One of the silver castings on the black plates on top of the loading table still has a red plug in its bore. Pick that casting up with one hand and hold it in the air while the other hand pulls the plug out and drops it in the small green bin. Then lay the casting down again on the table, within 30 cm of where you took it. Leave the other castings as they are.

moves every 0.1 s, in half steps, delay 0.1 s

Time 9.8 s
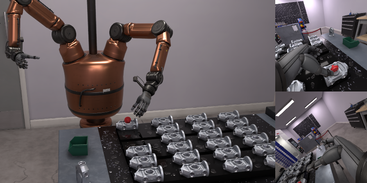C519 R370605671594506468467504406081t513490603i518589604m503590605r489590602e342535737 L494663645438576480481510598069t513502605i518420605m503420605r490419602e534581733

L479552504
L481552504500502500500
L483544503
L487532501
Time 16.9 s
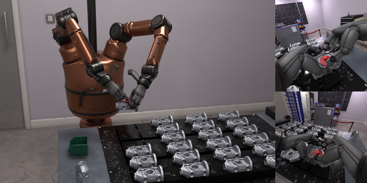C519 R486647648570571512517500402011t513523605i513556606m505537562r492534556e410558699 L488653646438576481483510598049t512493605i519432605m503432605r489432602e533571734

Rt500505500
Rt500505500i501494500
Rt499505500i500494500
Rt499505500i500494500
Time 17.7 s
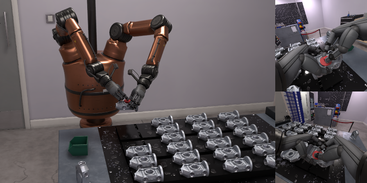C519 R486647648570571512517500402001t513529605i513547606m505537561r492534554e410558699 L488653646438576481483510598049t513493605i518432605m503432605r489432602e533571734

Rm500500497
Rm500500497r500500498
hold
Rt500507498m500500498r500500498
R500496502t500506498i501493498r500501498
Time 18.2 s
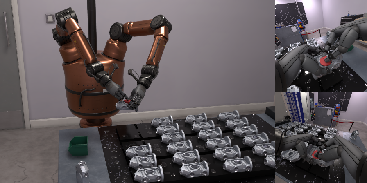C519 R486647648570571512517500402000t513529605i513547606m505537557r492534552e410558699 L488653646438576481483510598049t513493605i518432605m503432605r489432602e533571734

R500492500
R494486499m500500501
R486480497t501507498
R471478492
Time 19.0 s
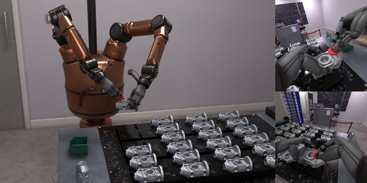C519 R475641643570571510515500401000t512529605i513547606m505537557r492535550e398555699 L488653646438576481483510598049t513493605i518432605m503432605r489432602e533571734

R433518447500524498500
R439530440500530498500
R442536437498536500500
R442538437498538500500
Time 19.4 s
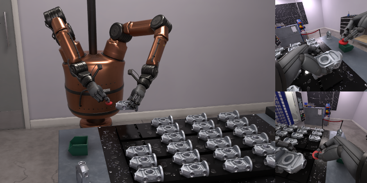C519 R461646631571570497496500400000t512529605i513547606m505537557r492535550e398559697 L488653646438576481483510598049t513493605i518432605m503432605r489432602e533571734

R442538435498538498500
R442538435500538498500e535538491
R442538435500538500500
R446538438498536500500i501492497
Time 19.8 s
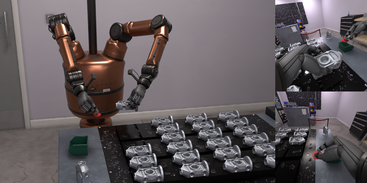C519 R448655616569569477469500405000t512529605i513547606m505537557r492535550e404567695 L488653646438576481483510598049t513493605i518432605m503432605r489432602e533571734

R447542442498532498500t501508498m500500499
R454544447500526498500
R457546454500520500500t501507498i501493498
R466542466t501508498
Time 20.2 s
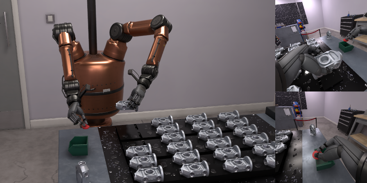C519 R437664603563569463449500414000t512529605i513547606m505537556r492535550e407579692 L488653646438576481483510598049t513493605i518432605m503432605r489432602e533571734

R474538476500504500500t501507498
R481526486i501493498
R489516492
R496506497m500500501
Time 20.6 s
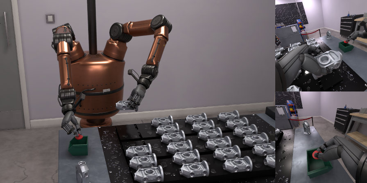C519 R432672598561569461446500416000t512529605i513547606m505537556r492535550e404588691 L488653646438576481483510598049t513493605i518432605m503432605r489432602e533571734

hold
hold
R498506502
R500514500t501505499i501495499
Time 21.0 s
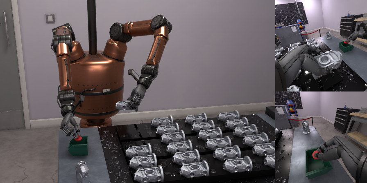C519 R432672598561569461446500416000t513529605i513548606m505537557r492535550e404589691 L488653646438576481483510598049t513493605i518432605m503432605r489432602e533571734

R500514500t500502500i500498500
R500506500t500499500i500501500
R500502502t500497500i500503500
Rt500495499i499507500
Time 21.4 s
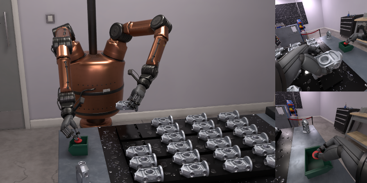C519 R432675598561569461446500416001t512528605i513548607m505537557r492535550e404591691 L488653646438576481483510598049t513493605i518432605m503432605r489432602e533571734

Rt501493499i499511499m500500502r500499502
Rt500495499m500500504r500499504
Rt500499500i499505499m500500504r500499504
Rt500502500i500500499r500500503
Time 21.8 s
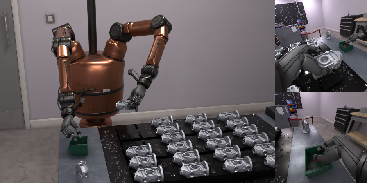C519 R432675598561569461446500416011t513522604i513555606m505537559r492534552e404591691 L488653646438576481483510598049t513493605i518432605m503432605r489432602e533571734

Rm500500502r500500502
hold
Rt500497500i500503500 L500498502
R499494504t500485500i500515500 L500504502
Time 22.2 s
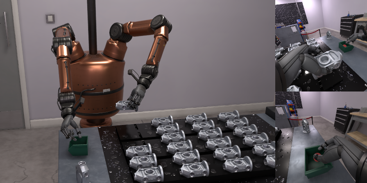C519 R432675598561569461446500416009t513524604i513555605m505537562r492534555e404591691 L488653646438576481483510598049t513493605i518432605m503432605r489432602e533571734

R497488505t500473500i500526500 L500512502
R496474511t500470499i500530498 L500528500498502498500
R492462519t500478498 L500544500t504464492i499520496m501511497
R486452530t500488498 L502556502
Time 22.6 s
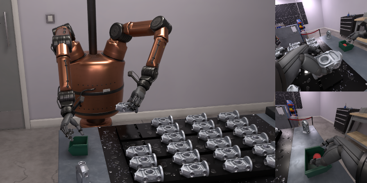C519 R431671600561569461446500416051t513497605i512584605m505537562r492534555e404584691 L488657646438577481484511598049t513493605i518432605m503432605r489432602e532576732

R481446541 L502562502
R479442551 L502556502498500498500
R476442558e490418518 L500548502
R473444562500500502500e487418524 L500538500
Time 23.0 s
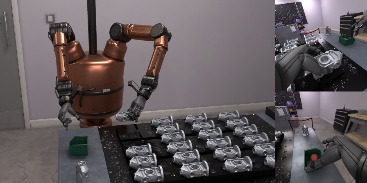C519 R427660609561568461446500416061t513489603i513589604m505537562r492534555e401566694 L488670646439577481484512598049t514493605i518432605m504432605r489432602e532585730

R473444562e480424526 L500532500
R474450558500500500500e478432528 L502524500
R477458550 L500518502t501464491r500504500
R484468536 L500512502
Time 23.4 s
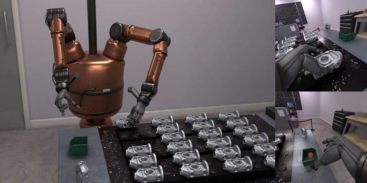C519 R422650620561569461446499416061t513489603i513589604m505537562r492534555e397555699 L488677646439577481484512598049t514493605i518432605m504432605r489432602e531590729

R491480523 L500506500
R496490511 L502502500
hold
hold
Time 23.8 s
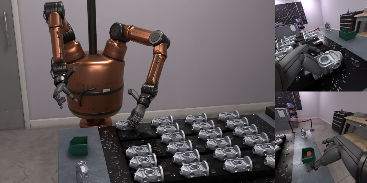C519 R420645626561569461446500416061t513489603i513589604m505537562r492534555e395548702 L488679646439577481484512598049t514493605i518432605m504432605r489432602e531592729

L500500502t501470494i500517497m500510498
Lt500487499i500507499m500504499r500502500
Lt500501500i500499500m500499500r500499500
Lt500503500i500497500m500497500r500497500
Lt500504500i500495500m500495500r500495500
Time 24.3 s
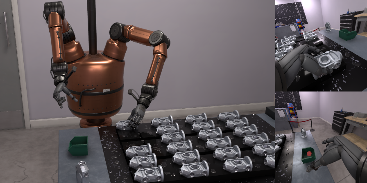C519 R420645626561569461446500416061t513489603i513589604m505537562r492534555e395549702 L488679646439577480484512598052t513495605i518431605m503431605r489432602e531592729

Lt500509499i500489500m500489500r500490500
Lt500506500i500491500m500492500r500491500
Lt499502500i500495500
L498498500t499502500i500496500m500496500r500495500
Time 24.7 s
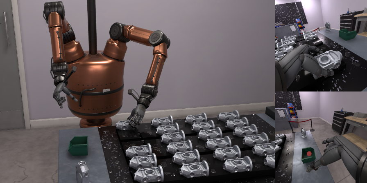C519 R420645626561569461446500416061t513489603i513589604m505537562r492534555e395549702 L488679646439577481484512598069t513503604i518421605m503422605r489422602e531592729

L500494500t500508499i500493500m500489500r500489500
L504488501
L507478504t500506499i500494499
L513466507
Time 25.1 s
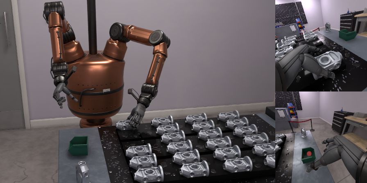C519 R420645626561569461446500416061t513489603i513589604m505537562r492534555e395549702 L489677646439577481484512598081t513510603i518414605m503412605r489411603e532590730

L519450514
L526438522
L532428531
L535426540
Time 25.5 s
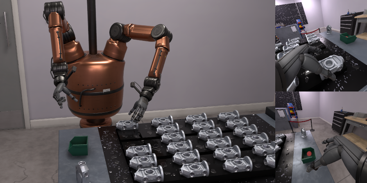C519 R420645626561569461446500416061t513489603i513589604m505537562r492534555e395549702 L493668649439577480484512598081t513511603i518411604m503411605r489411602e535582733

L533432540
L526440534
L517458524
L511472515
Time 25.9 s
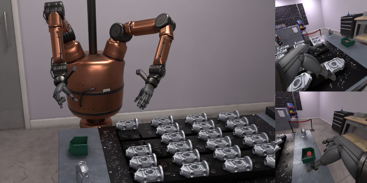C519 R420645626561569461446500416061t513489603i513589604m505537562r492534555e395549702 L500652657440577480484512598081t513511603i518411604m503411605r489411602e540567744

L505486507
hold
hold
hold
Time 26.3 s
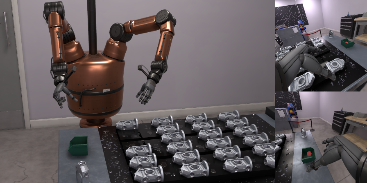C519 R420645626561569461446500416061t513489603i513589604m505537562r492534555e395549702 L501650658439577481484512598081t513511603i518411604m503411605r489411602e540565745

hold
hold
hold
hold
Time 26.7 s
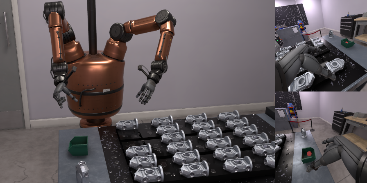C519 R420645626561569461446500416061t513489603i513589604m505537562r492534555e395549702 L501650658439577481484512598081t513511603i518411604m503411605r489411602e540565745

hold
hold
hold
hold
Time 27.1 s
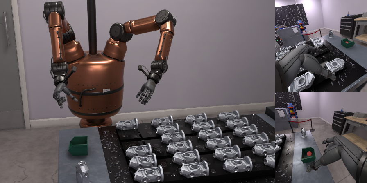C519 R420645626561569461446500416061t513489603i513589604m505537562r492534555e395549702 L501650658439577481484512598081t513511603i518411604m503411605r489411602e540565745

done
